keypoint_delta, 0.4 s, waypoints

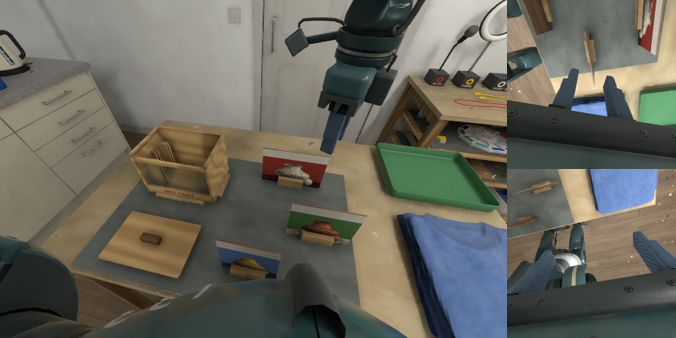R 352 9 101, 0 100 0, 98 0 -22, 110. L 133 202 275, -1 100 0, 58 1 82, 36. Base. Head 13 45. Camera 523, 0 70 71, 100 0 0

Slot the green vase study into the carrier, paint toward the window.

R500500500 L535643481480499510520500492 B500500500 E499500
